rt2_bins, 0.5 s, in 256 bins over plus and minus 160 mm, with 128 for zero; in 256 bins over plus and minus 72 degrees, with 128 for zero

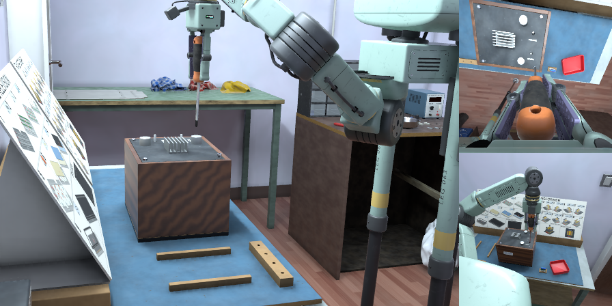R 609 -108 324, 0 0 -100, 16 -99 0, 28. Base. Camera 868 1120 441, -25 -94 -24, -97 25 4

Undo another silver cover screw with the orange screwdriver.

0 127 126 128 128 128 24 255 128 128 128
